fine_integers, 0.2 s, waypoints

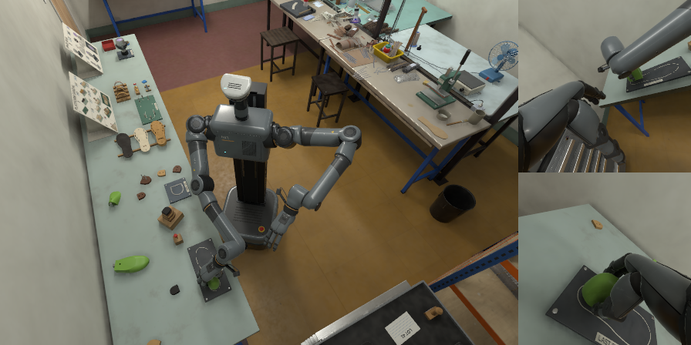R 701 -22 860, 1 1 -100, 59 -81 0, 46, tips 17 16 124, 26 78 125, 6 78 125, -15 77 121. L 504 232 1014, 16 -7 -98, -89 42 -17, 96, tips 17 13 122, 29 -106 123, 6 -107 125, -18 -107 121. Base. Camera 1005 244 2168, -58 -10 -81, -17 99 0
70057,-2155,85952,-29847,-9717,-151,4553,1693,1617,12351,2638,7810,12489,560,7830,12464,-1527,7695,12107,50425,23225,101424,-16250,25666,-2202,9600,1685,1264,12196,2906,-10598,12349,560,-10690,12459,-1799,-10701,12100,0,0,0

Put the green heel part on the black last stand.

69974,-2157,85433,-29844,-9724,-160,3068,2120,5379,11157,2442,5634,12031,560,6665,12204,-1529,7121,12020,50402,23197,101445,-16247,25664,-2201,9600,1685,1264,12196,2906,-10598,12349,560,-10690,12459,-1799,-10703,12099,1,0,1
